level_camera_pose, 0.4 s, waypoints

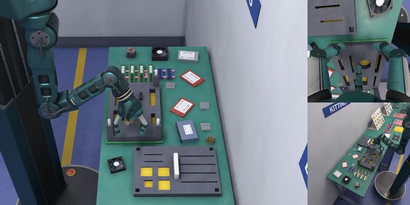R -71 1256 1108, 4 100 0, -84 4 53, 79, tips 0 -48 152, 42 24 153, -41 24 153. Base. Camera 1351, 1 71 70, 100 -1 0
R482814527504600500416504553079t500500500i500500500m500500500 B500500500

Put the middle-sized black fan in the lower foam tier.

R474815499502600500446501584080t500499500
